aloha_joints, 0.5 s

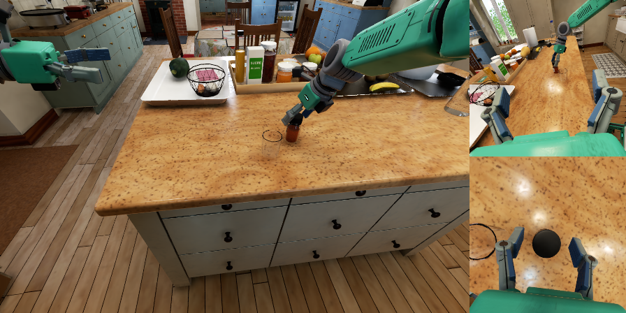R joints 120 -16 11 56 18 -39 141, 703 1 87, 31 33 -89, 73 -69 0, 72. L joints 139 100 57 120 -35 -40 129, 445 388 290, 58 -80 -13, -81 -59 1, 116. Torso joints 323. Camera 123 29 422, 71 21 -68, 29 -96 0
[2.420, 1.753, 0.998, 2.103, -0.616, -0.692, 2.254, 1.00, 2.090, -0.281, 0.187, 0.979, 0.310, -0.683, 2.457, 0.62, 0.323]

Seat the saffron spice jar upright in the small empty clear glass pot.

[2.420, 1.753, 0.998, 2.103, -0.616, -0.692, 2.254, 1.00, 2.091, -0.282, 0.186, 0.978, 0.310, -0.686, 2.457, 0.28, 0.323]
